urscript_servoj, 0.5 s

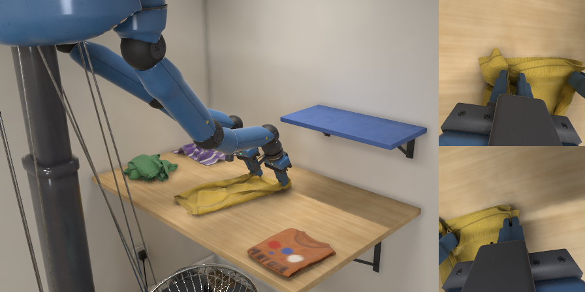R joints -7 31 49 -3 -59 12, 686 -153 35, 37 0 -93, -7 -100 -3, 4. L joints -19 45 23 8 -45 8, 686 -12 31, 34 -21 -92, -15 -97 17, 21. Torso joints 719. Base. Camera -616 -1298 815, 61 71 -34, 75 -66 -4
servoj([-0.1193, 0.5429, 0.8603, -0.0528, -1.0244, 0.2082]) # right
rq_move(245) # right
servoj([-0.3276, 0.7791, 0.3997, 0.1312, -0.7829, 0.1354]) # left
rq_move(198) # left
set_torso([0.719])
set_base([0.000, 0.000, 0.0000])

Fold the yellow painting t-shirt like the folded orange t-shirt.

servoj([-0.1191, 0.5427, 0.8605, -0.0524, -1.0243, 0.2065]) # right
rq_move(253) # right
servoj([-0.3349, 0.7498, 0.4506, 0.1367, -0.7833, 0.1412]) # left
rq_move(179) # left
set_base([0.000, 0.000, 0.0003])
